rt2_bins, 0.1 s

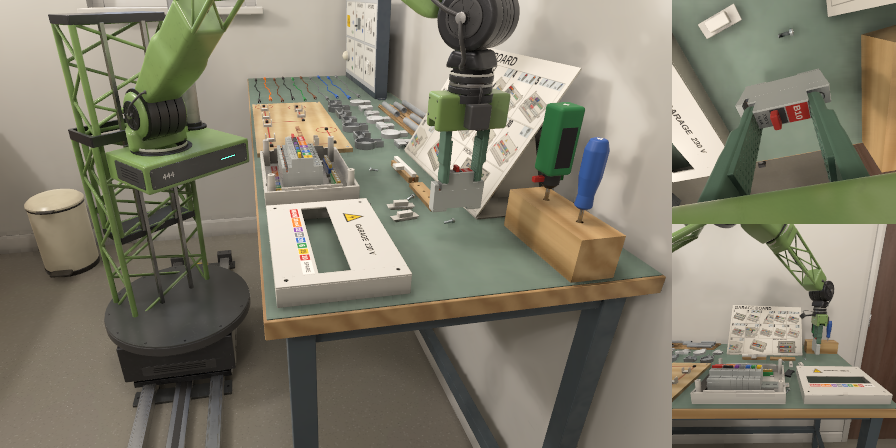R 999 -26 105, 1 -1 -100, 65 76 0, 44. Base. Camera 1290 -700 377, -57 69 -45, 78 63 0

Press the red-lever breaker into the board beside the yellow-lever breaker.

0 106 127 132 128 128 128 166 128 128 128
